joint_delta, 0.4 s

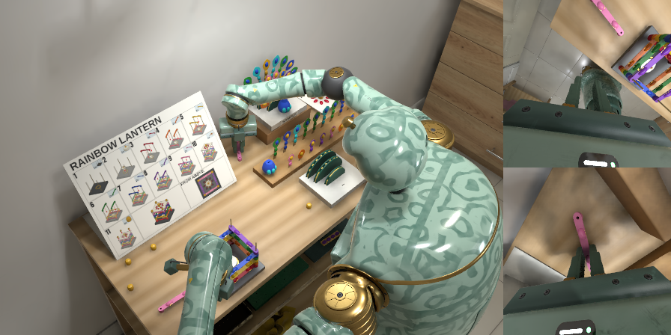R joints 101 29 -105 62 -111 89 -122, 640 -242 16, 0 0 -100, -79 -62 0, 11. L joints 84 69 -63 137 136 -126 -64, 378 280 131, 0 0 -100, 11 -99 0, 22. Torso joints 220. Base. Camera 56 659 1166, 33 -56 -76, -86 -51 0

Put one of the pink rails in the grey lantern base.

R519498500523498516517489 L500500500501500500500500 B500500500
